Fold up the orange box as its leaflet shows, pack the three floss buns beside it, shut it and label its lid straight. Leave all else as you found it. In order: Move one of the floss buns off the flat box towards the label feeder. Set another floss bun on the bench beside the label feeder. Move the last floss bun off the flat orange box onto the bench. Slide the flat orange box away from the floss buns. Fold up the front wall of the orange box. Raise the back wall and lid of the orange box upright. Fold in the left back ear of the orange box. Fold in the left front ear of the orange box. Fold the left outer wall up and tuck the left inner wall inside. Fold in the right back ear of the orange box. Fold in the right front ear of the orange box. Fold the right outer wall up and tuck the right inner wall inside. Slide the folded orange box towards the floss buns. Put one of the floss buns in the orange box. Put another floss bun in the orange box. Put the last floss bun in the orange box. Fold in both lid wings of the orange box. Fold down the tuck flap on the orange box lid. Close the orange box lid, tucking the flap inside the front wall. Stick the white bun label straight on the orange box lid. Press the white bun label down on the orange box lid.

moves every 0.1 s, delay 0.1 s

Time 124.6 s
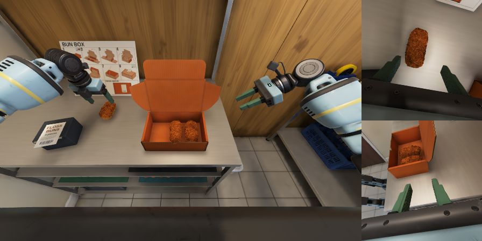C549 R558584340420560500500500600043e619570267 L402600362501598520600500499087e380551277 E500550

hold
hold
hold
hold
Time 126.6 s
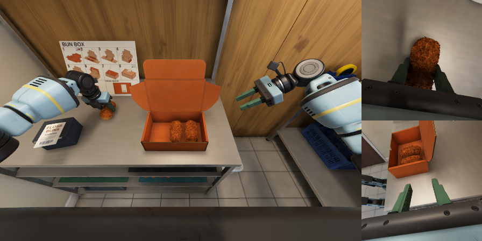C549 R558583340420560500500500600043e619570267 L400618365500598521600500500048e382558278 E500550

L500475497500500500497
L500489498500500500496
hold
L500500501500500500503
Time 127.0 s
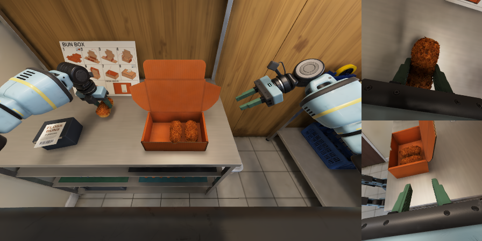C549 R558584340420560500500500600043e619570267 L400611363500598521600500500044e380555277 E500550

hold
L500500500
hold
hold
L506476490
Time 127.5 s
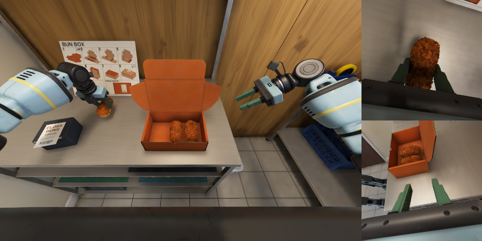C549 R558584340420560500500500600043e619570267 L400611364500598521600500500048e381555277 E500550

L514454478
L521455465
L527476455
L531490449e479495477
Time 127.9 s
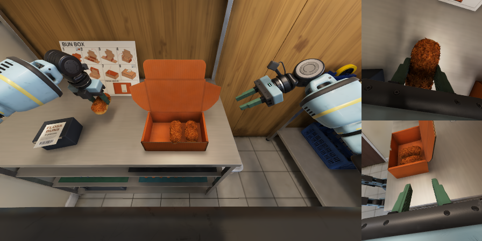C549 R558583340420560500500500600043e619570267 L406596353500598522600500500048e372550270 E500550

L534497446e483496480
L540500450
L546500461
L555501476499501499500
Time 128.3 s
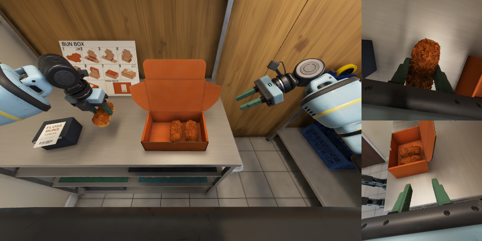C549 R558583340420560500500500600043e619570267 L422594331499598522600501500048e369550266 E500550

L561501489
L566501497e537503538
L568501500e543500539
L567500501
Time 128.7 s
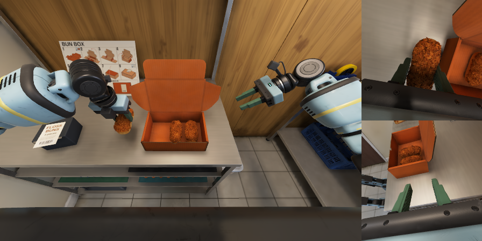C549 R558583340420560500500500600043e619570267 L448595326500598521600500499048e383551280 E500550

L564502501
L551511501
L536523501
L518536500
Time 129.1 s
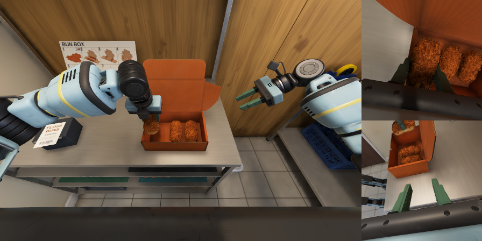C549 R558584340420560500500500600043e619570267 L473599327500598521600500499048e401555290 E500550

L505544500
L499543500e499518495
L499537500500500500517
L499520500
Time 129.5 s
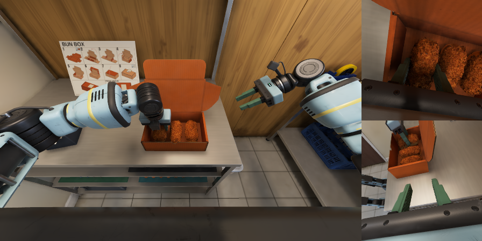C549 R558583340420560500500500600043e619570267 L475615327500598520600500499048e403563289 E500550

L500507500
hold
L500500500
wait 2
R500497500 L500497500501500500500
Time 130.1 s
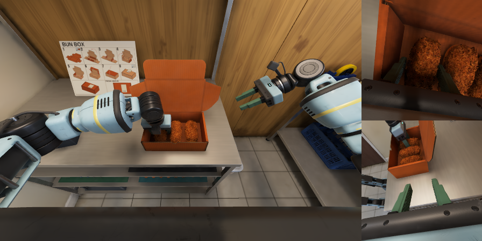C549 R558584340420560500500500600043e619570267 L475619327500598520600500499065e403564289 E500550

R500489500501500500500e493500501 L500489501e502505495
R500479500e488496501 L499480501501500500500e504504490
R500472500501500500500e486488501 L500473501e506498488
R500470500501500500500e486483501 L500470501501500500500e507493489
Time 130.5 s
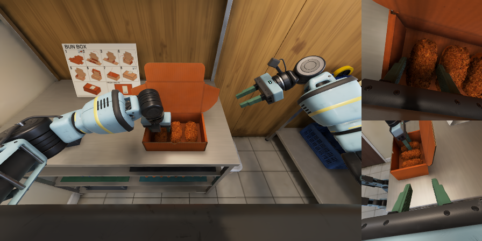C549 R558582343420560501500498600043e616574270 L475617330500598522600500499065e404571289 E500550

R500472500e488480500 L500473501e507488489
R500477500e489479499 L499478500e506486489
R500480500e489479498 L500480499e507486488
R500480500e487478498 L500480499e508486487
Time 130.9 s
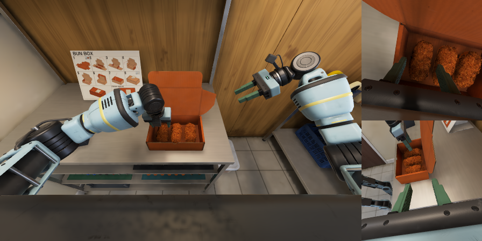C549 R558581350420560502500498600043e611576277 L475617338500597523600500499065e407576291 E500550

R500482500e486478497 L500483499e509487485
R500490500e484480496 L500489498499500500500e511490483
R500498500498500499500e483484496 L500498497498500500500e512496482
R500506500e487494499 L500505498498500500500e509505487
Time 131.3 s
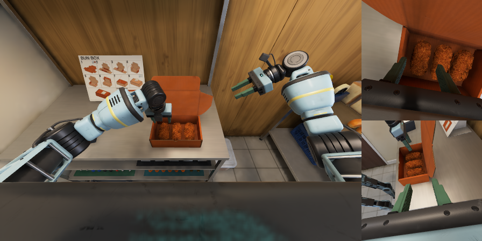C549 R558586360420560501500498600043e604577286 L475621348501598522600500499065e411582294 E500550

R500508501498500500500 L500507498
hold
hold
hold
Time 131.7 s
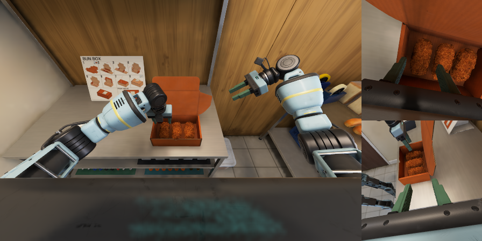C549 R558589361420560500500500600043e602578287 L475624348501598521600500499065e412584293 E500550

R487509508502500500500 L488492499505511496494
R474520518503500499496 L477485499509523492489
R467524523 L470482499511528490500
R470520521502500499500 L472481498511528490483
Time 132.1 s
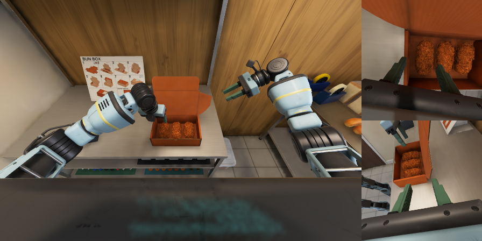C549 R550595367420560501500498600039e595579291 L467619347516594529596492472065e397584287 E500550

R483514512502500500500 L474481496511528491500
R496505504 L474481496511528491477
L474482496511527490500
R500499500 L473482498511527490492
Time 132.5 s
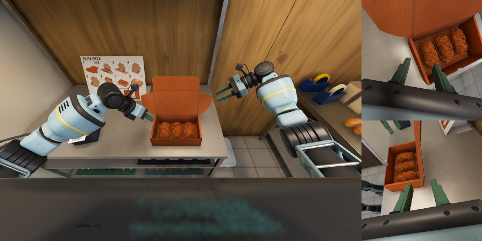C549 R545599370420560502500496600039e591578293 L456611346542585531574487435042e379580275 E500550

L474482505510528490500
L476483513510528490500
L478484521511528490500
L479485525511528491500
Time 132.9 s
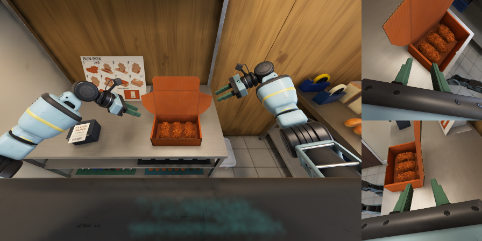C549 R545599370420560502500496600039e591579293 L444603352567571519535491407040e375577272 E500550

L481485526511527491500
L482487525510525492500
L490493527508519494500
R500499500 L501499531505512496500
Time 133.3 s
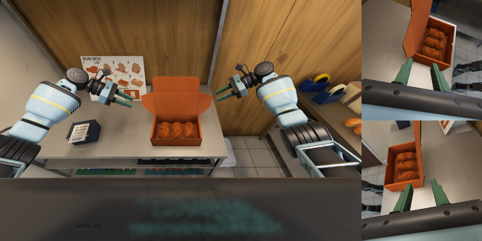C549 R545599370420560502500496600039e591579293 L438598362578562505505501400040e386575284 E500550

L507504528503507498500
L505503516
hold
L499500500
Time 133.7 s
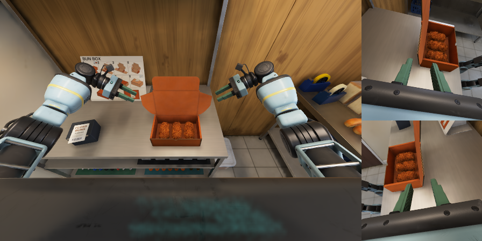C549 R545599370420560502500496600039e591578293 L440599370580560501499503400040e395572292 E500550

hold
hold
hold
hold
